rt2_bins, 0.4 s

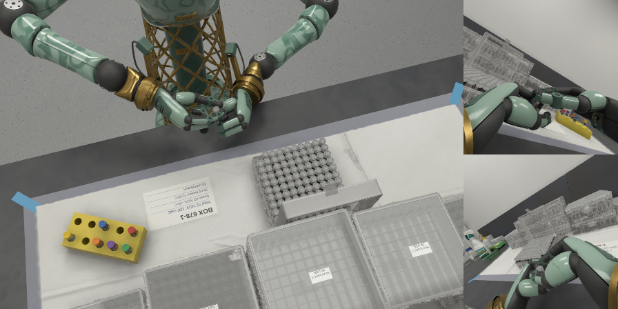R 499 -4 85, 0 96 -30, 100 0 0, 0, tips 14 31 103, 14 47 104, 5 37 56. L 522 -36 55, 26 -96 -12, -93 -22 -30, 0, tips 16 -36 102, 16 -35 54, 6 -32 53. Camera 891 -72 705, -43 10 -90, 26 96 -2

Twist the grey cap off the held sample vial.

0 130 125 128 128 127 178 253 128 131 127 129 126 127 128 129 127 129 127 128 128 128 128 255 128 128 128 128 128 128 128 128 128
